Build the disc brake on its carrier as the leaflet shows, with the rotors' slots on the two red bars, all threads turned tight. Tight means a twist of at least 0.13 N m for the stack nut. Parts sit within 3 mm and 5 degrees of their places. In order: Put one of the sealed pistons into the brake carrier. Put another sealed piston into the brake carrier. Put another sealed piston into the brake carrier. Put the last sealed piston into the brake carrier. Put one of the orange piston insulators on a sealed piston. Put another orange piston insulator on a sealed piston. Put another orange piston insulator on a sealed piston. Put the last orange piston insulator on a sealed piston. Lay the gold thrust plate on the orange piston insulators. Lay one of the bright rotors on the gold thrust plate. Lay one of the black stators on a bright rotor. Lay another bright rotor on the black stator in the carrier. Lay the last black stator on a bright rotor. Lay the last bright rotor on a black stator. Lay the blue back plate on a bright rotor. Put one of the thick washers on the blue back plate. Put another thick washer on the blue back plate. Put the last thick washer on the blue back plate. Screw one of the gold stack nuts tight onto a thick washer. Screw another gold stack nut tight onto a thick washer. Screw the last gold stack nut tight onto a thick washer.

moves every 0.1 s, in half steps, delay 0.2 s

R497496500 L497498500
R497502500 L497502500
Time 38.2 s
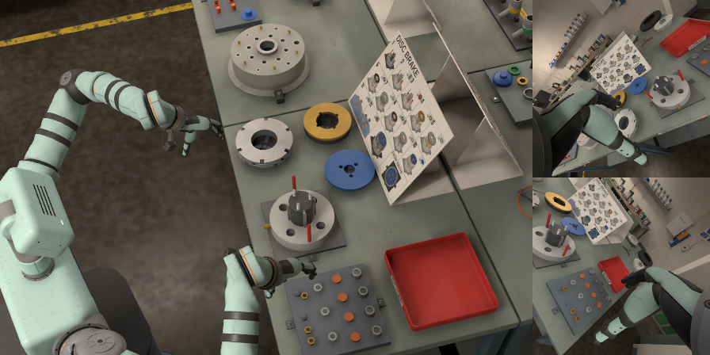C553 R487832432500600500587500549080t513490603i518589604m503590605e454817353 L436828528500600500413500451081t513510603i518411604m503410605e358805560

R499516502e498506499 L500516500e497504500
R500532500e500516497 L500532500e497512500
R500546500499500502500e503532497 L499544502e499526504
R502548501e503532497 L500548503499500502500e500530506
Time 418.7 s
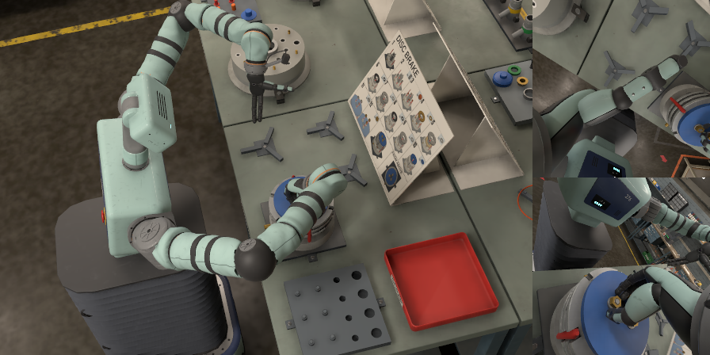C553 R492877514500600500430500572025t512520604i518558605m503558605e468823442 L468856576500541409519411459071t601496542i519411604m504415608e414829650

R497492500500486500500t500496500i500504500m500504500
R496484499500466500500
R497474497500444500500
R495466493500428500500
R489458485500418500500m500501500e508476558
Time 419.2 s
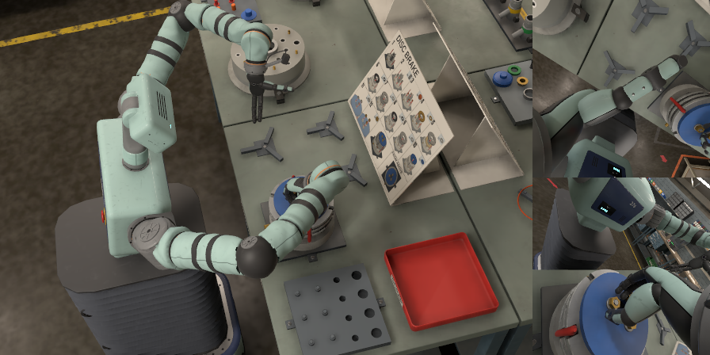C553 R492876514500600500422500563031t513517604i518561605m503561605e469822444 L468856576500542409519411459071t601496542i519411604m504415608e414829650

R483454474498412499500e497464553
R476452458498408499500e485458535
R471454445497408500500e471450518
R466458436497410500500e461444506
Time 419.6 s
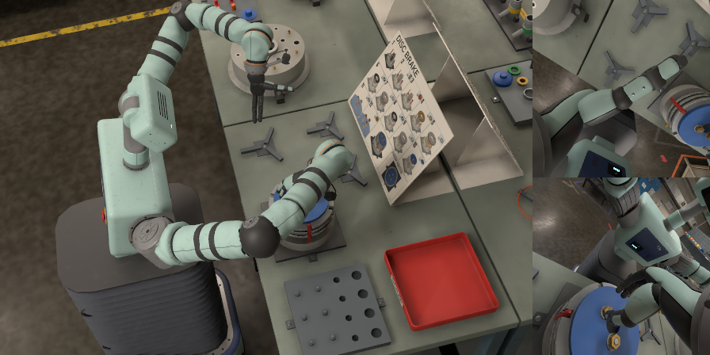C553 R491868511501600501400500507033t513516604i518562605m503563605e470817454 L468856576500541409519411459071t601496542i519411604m504415608e414829650

R464464434497410500500e450442494
R467468440497414500500e446444492
R474474451497420500500
R481482464497440500500
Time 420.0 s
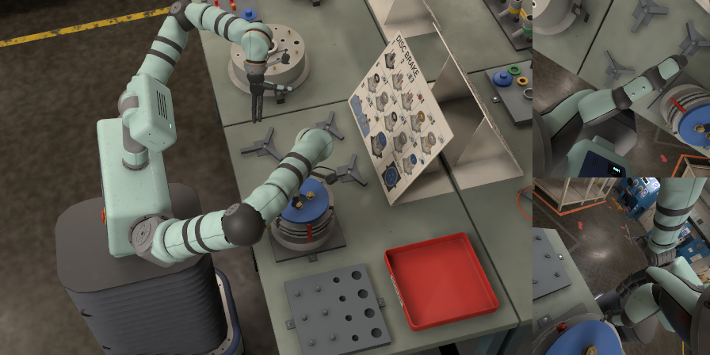C553 R484859498501600501419501442034t513516604i518562605m503563605e462806454 L468856576500541409519411459071t601496542i519411604m504415608e414829650

R487486478497462500500
R494492489497482500500
hold
hold
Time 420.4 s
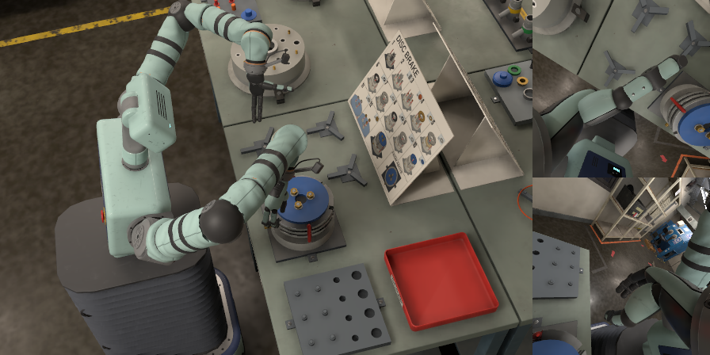C553 R480855490500600500453500412034t513516604i518562605m503563605e452798451 L468856576500541409519411459071t601496542i519411604m504415608e414829650

hold
hold
hold
hold
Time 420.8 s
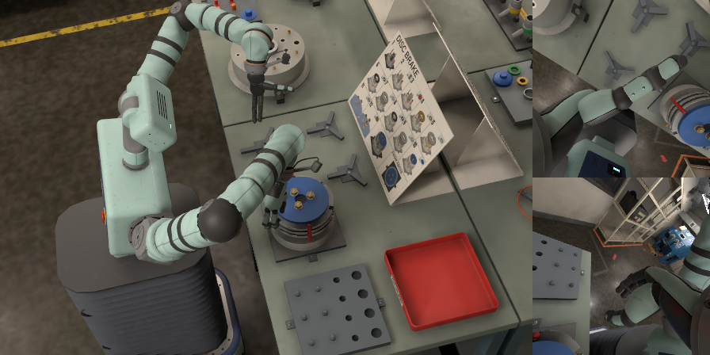C553 R480855490500600499455500411034t513516604i518562605m503563605e452798451 L468856576500541409519411459071t601496542i519411604m504415608e414829650

hold
hold
hold
hold
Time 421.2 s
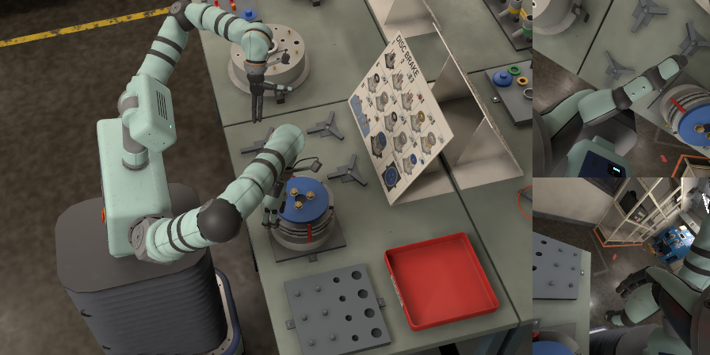C553 R480855490500600499454500411034t513516604i518562605m503563605e452798451 L468856576500541409519411459071t601496542i519411604m504415608e414829650

hold
hold
hold
hold
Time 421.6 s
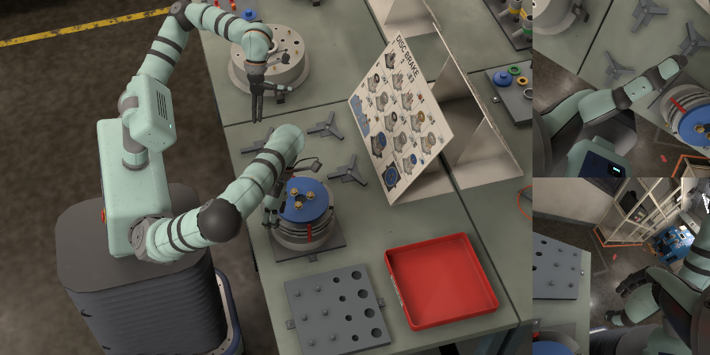C553 R480855490500600499454500411034t513516604i518562605m503563605e452798451 L468856576500541409519411459071t601496542i519411604m504415608e414829650

done
